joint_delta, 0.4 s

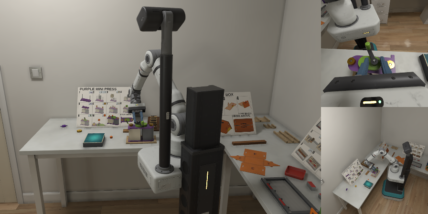R joints -10 37 103 14 89 13, 422 122 131, -76 12 -64, 16 99 0, 34. Torso joints 443. Base. Camera -1053 566 711, 88 -36 -30, -37 -93 1

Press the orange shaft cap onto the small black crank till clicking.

R507465491581506582506 B500500500
